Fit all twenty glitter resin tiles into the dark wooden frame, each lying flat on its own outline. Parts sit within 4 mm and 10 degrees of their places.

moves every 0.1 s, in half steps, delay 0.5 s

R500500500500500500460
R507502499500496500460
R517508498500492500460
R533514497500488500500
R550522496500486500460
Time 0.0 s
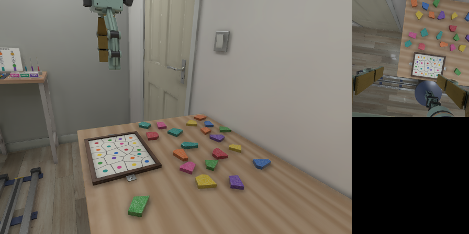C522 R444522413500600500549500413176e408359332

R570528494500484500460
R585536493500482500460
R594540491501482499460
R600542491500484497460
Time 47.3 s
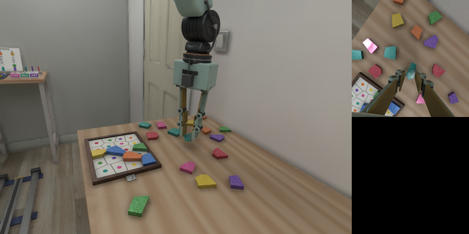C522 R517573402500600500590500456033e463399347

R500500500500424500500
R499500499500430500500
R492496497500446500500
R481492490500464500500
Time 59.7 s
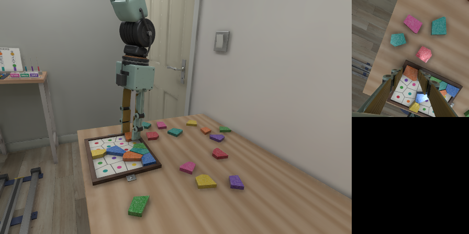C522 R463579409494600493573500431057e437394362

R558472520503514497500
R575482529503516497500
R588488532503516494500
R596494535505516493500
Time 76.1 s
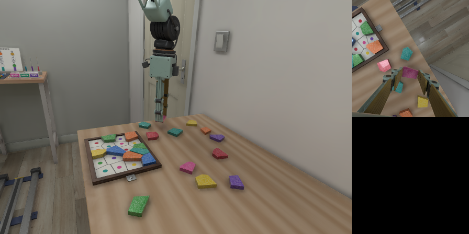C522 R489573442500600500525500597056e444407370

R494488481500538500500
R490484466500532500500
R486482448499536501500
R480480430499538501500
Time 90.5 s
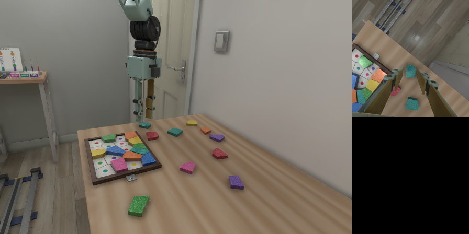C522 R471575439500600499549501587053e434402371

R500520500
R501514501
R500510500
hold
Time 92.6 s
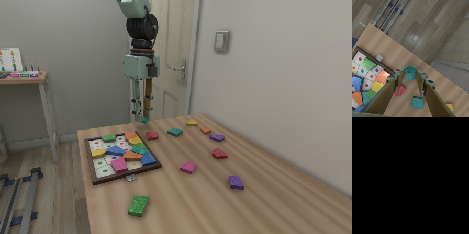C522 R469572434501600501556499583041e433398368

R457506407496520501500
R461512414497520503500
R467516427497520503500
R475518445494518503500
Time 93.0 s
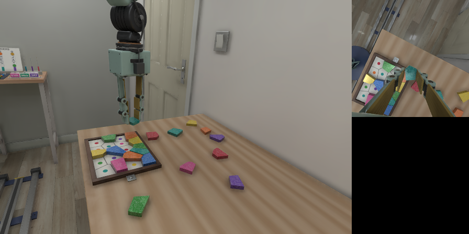C522 R459568413501600502569498572041e428384357

R483520464494514503500
R493518480497510503500
R498512491
R500506500
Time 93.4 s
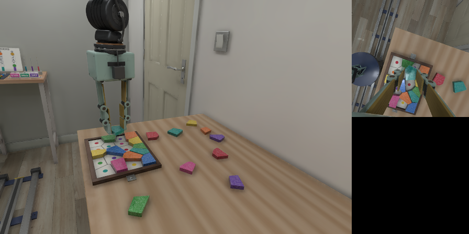C522 R452570397501600502578498563041e426379352

hold
hold
hold
R500506500
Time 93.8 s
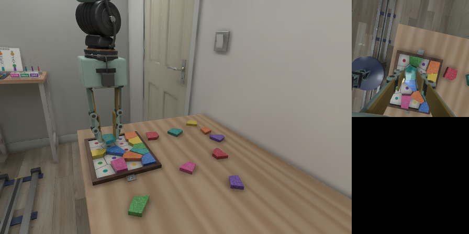C522 R448574389500600501584499555041e427379352

R500514500
R500520500
R500520500
R501516501
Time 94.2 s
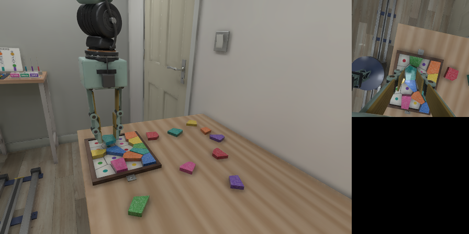C522 R448574390500600500584500555041e428380352

R501510501500500500505
R500504500
hold
hold
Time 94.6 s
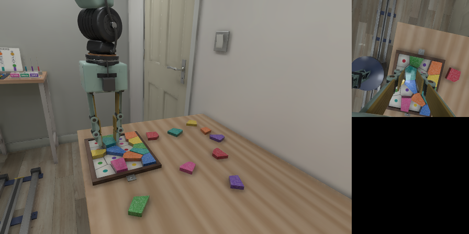C522 R448578390500600500584500555041e429382355

R500498500
R501490499
R501480499500498500500
R508470506500492500500
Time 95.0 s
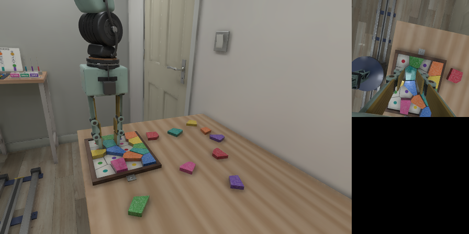C522 R449580390500600500584500555046e429384356

R518464517500486500511
R531466529500482500500
R545470541500478500500
R560480551499476499500
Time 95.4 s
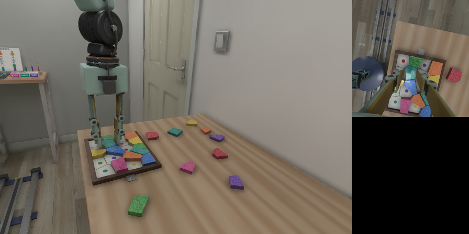C522 R449577390500600500583500555046e429382354

R570488560499476499500
R577494568500476500500
R581500569501476499500
R581502569503476497500
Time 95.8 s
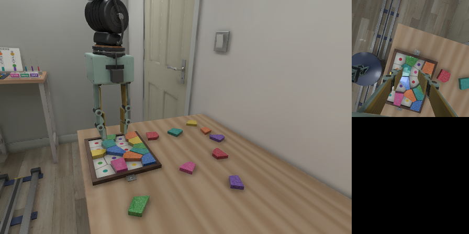C522 R454571394500600501577500564057e428379351

R580502571503476497500
R581502569503478497500
R580502571503478497500
R580502571504476496500
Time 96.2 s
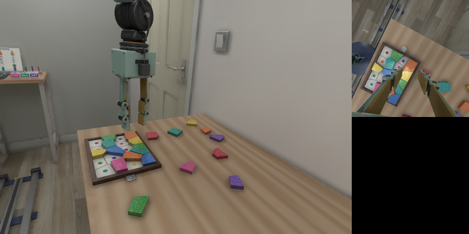C522 R471568409499600499562502579057e436386354

R581502569504476496500
R581502569504476496500
R580504571504476496500
R576508569503476497500
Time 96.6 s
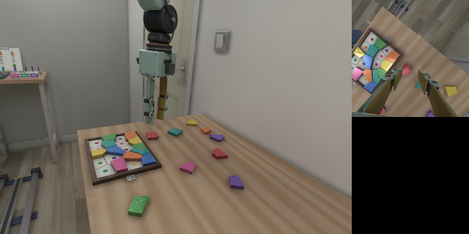C522 R487568423498600498549502587057e443394358

R574512565504476496500
R565520557504476496500
R553524547504478496500
R539528535504480496500
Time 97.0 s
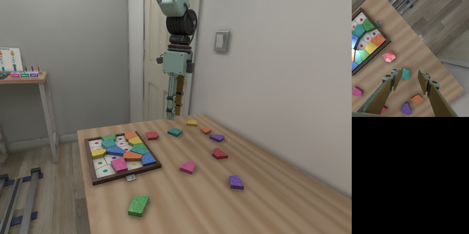C522 R504568438498600498532502595057e451406364

R524526521504484496500
R509516510
R501508504503498497500
R499504501
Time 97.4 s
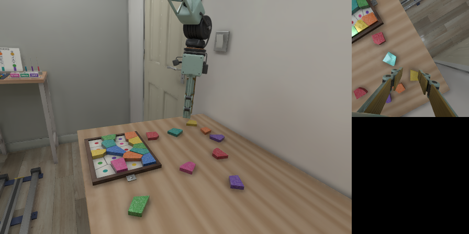C522 R520571452499600498512502599057e460427372

hold
hold
hold
R500510500
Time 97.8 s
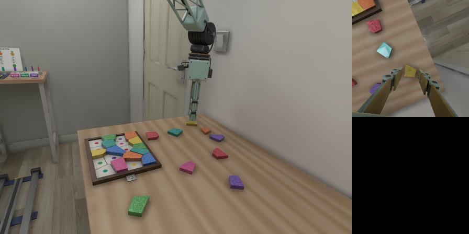C522 R524575454500600499504501600057e462432373

R500518500
R500522500
R500520500
R500516500
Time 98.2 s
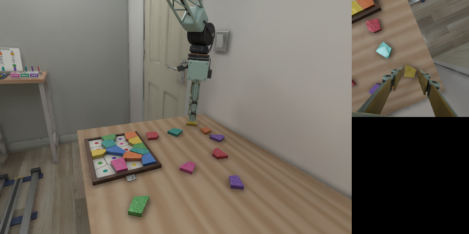C522 R524575455500600500504500600057e462431373

R500510500
hold
R500500500500500500485
hold
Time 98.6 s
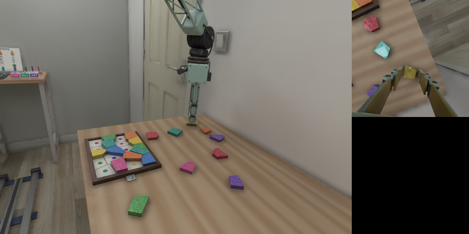C522 R524579455500600500504500600057e462433374

hold
hold
R500498500
R500490500
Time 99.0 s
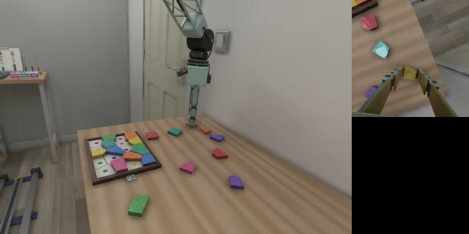C522 R524581455500600500504500600057e463434374

R501478499
R496464490500508500500
R488454478500516500500
R478454461500522500500
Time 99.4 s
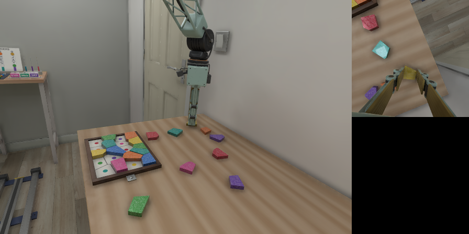C522 R524581455500600500504500600045e463434375

R470460446499524501500
R461474430497526503500
R455482420497526503500
R451490410497528503500
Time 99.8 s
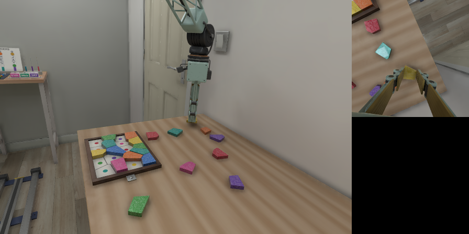C522 R523575453500600500508500600045e462431373

R450496405497528503500
R450500405497526503500
R448500407496526504500
R450500405496528504500
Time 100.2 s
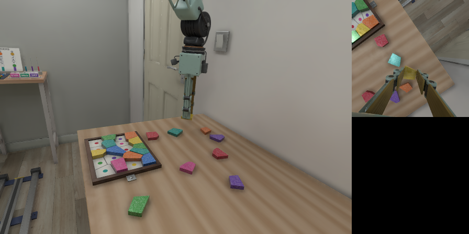C522 R515567438501600501529498596045e456410363

R448500404496528504500
R448500404496526504500
R448500407496526504500
R450500405496526504500
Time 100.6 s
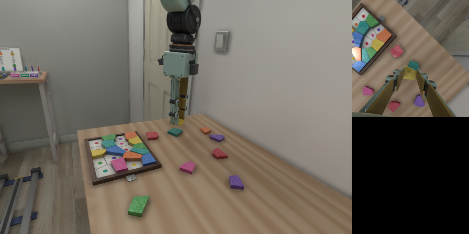C522 R503567418502600502548497588045e452396353

R450500405496526504500
R451504410497526503500
R452512414494528503500
R459518424494528503500
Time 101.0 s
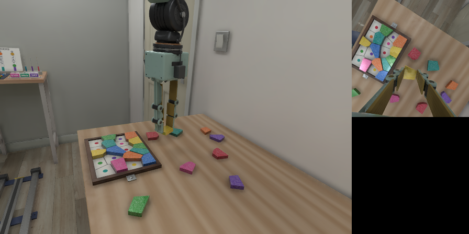C522 R494567399501600502563498577045e449387346

R469522439497526503500
R478522458497522503500
R486522472497518503500
R492516488
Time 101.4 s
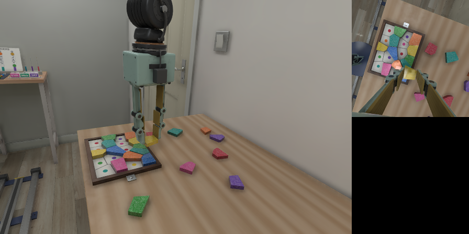C522 R481568377501600502580498561045e445378337

R497510497
hold
hold
hold
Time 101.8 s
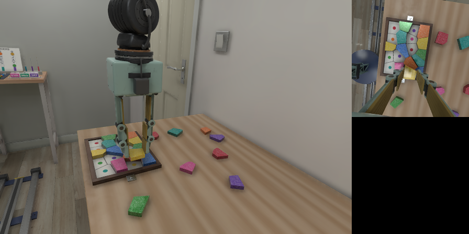C522 R476572367500600501588499547045e446377335

R500504500
R500510500
R500514500
R500514500
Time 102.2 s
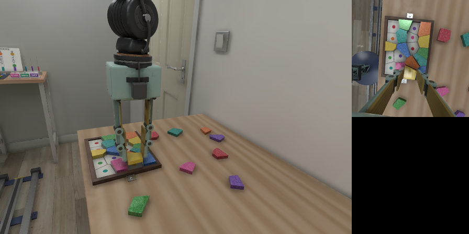C522 R476574367500600500589500545045e448379336

R500510500
R500508500500502500510
R500504500500502500505
hold
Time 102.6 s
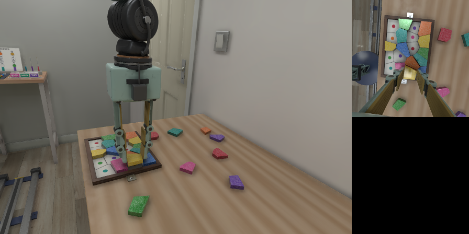C522 R476575367500600500589500545045e448379337

hold
R500498500
R500490500
R500480500
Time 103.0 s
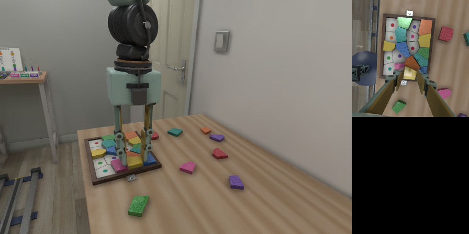C522 R476577367500600500590500545050e449381338

R508476503500498500500
R521476508500498500503
R539478513500498500500
R554480518
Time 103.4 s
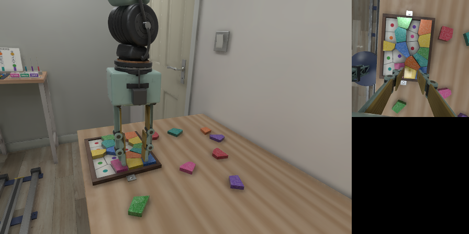C522 R476577367500600500590500545050e449381338

R571486525500498500500
R582492528
R589498530
R593500532500498497500
